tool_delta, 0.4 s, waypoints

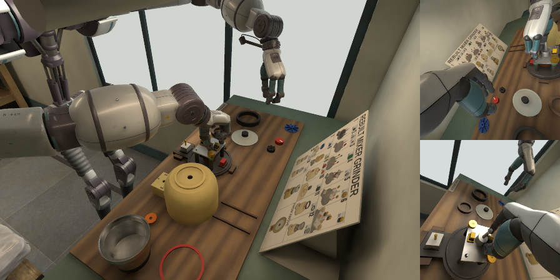R 13 515 632, 4 100 4, 76 -6 65, 17, tips 22 33 153, 23 85 155, 9 54 93. L 220 432 814, 0 100 1, -27 -1 96, 27, tips 21 -34 153, 34 -81 155, 9 -82 154. Base. Camera 629, -1 62 78, 100 2 0

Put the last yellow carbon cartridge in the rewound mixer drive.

R500500500500500500492t500505500i501492500m500500499 L500500500t500500501i500500500m500500500 B500500500
